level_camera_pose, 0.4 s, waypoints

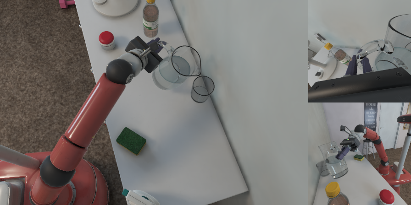R 24 799 515, 52 45 72, 72 21 -66, 15. Camera 996, 1 94 35, 100 -1 0
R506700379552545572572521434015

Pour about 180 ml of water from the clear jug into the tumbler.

R509694380536542583573542447000
